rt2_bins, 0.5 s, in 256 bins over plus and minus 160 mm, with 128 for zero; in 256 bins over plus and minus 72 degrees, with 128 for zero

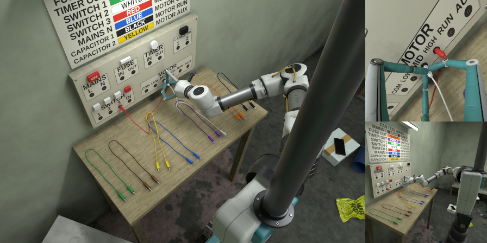R 746 -276 101, 92 -4 -39, -40 -12 -91, 4, tips 0 -1 161, 9 7 168, -12 5 169. Base. Camera -17 295 1036, 44 -41 -80, -66 -75 1

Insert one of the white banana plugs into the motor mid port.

0 130 127 128 128 128 128 255 128 128 128 128 128 128 128 128 128 128 128 128
